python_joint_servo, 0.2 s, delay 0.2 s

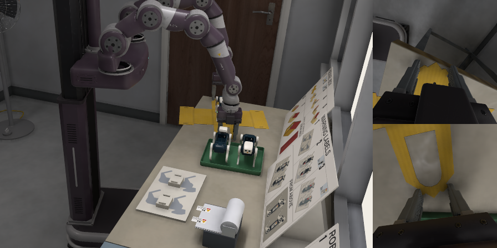R joints -2 53 32 68 0 26 91, 502 -171 814, 0 0 -100, 100 2 0, 50. L joints 3 64 8 88 0 20 89, 490 210 812, 0 0 -100, 100 3 0, 59. Torso joints 768. Base. Camera 346 -1619 1636, -1 88 -47, 100 4 5
right.servo_j([-0.040, 0.926, 0.566, 1.185, -0.005, 0.459, 1.595])
right.gripper.move(0.050)
left.servo_j([0.050, 1.110, 0.140, 1.539, 0.001, 0.352, 1.551])
left.gripper.move(0.059)
torso.move(0.768)
base.move(0.000, 0.000, 0.000)

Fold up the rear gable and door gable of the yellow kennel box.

right.servo_j([-0.044, 0.910, 0.573, 1.199, -0.022, 0.450, 1.615])
left.servo_j([0.050, 1.111, 0.140, 1.538, 0.001, 0.354, 1.552])
left.gripper.move(0.050)
